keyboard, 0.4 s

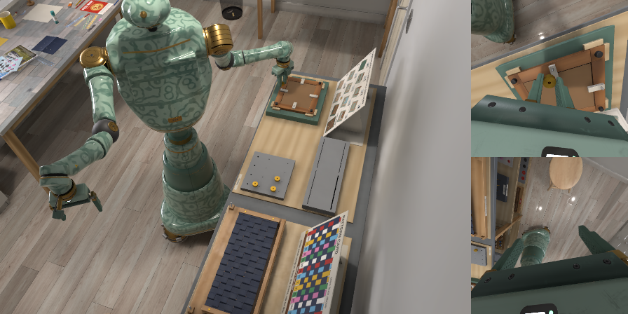R -576 1108 660, 1 100 1, -97 1 -24, 110. L 162 1387 1565, -1 100 -1, 78 1 63, 24. Base. Camera 1510, -5 79 62, 100 6 0

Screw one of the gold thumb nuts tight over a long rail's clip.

L> d1 f14 w5 q1 x9
